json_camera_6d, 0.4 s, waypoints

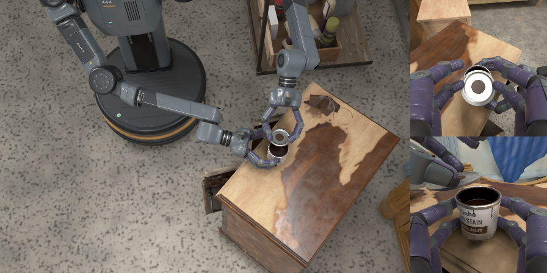R 264 57 1722, 97 26 3, -22 89 -39, 65, tips 22 -42 175, 22 43 175, -22 42 175, -22 -43 175. L 267 -2 1642, -8 96 27, -99 -10 8, 53, tips 22 36 176, 22 -36 176, -22 -37 176, -22 37 176. Camera 2366, -4 -40 -92
{"right": {"position": [0.264, 0.057, 1.722], "rotation": [0.131, -0.367, -0.921, -0.224, 0.894, -0.388], "gripper": 0.065, "thumb": [0.022, -0.042, 0.175], "index": [0.022, 0.043, 0.175], "middle": [-0.022, 0.042, 0.175], "ring": [-0.022, -0.043, 0.175]}, "left": {"position": [0.267, -0.002, 1.642], "rotation": [-0.104, 0.259, -0.960, -0.992, -0.102, 0.080], "gripper": 0.053, "thumb": [0.022, 0.036, 0.176], "index": [0.022, -0.036, 0.176], "middle": [-0.022, -0.037, 0.176], "ring": [-0.022, 0.037, 0.176]}}

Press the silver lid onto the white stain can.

{"right": {"position": [0.264, 0.057, 1.723], "rotation": [0.137, -0.367, -0.920, -0.217, 0.895, -0.390], "gripper": 0.051, "thumb": [0.022, -0.023, 0.171], "index": [0.022, 0.013, 0.168], "middle": [-0.022, 0.014, 0.168], "ring": [-0.022, -0.013, 0.168]}, "left": {"position": [0.266, 0.031, 1.644], "rotation": [-0.104, 0.257, -0.961, -0.992, -0.098, 0.081], "gripper": 0.053, "thumb": [0.022, 0.036, 0.175], "index": [0.022, -0.036, 0.176], "middle": [-0.022, -0.025, 0.173], "ring": [-0.022, 0.026, 0.174]}}
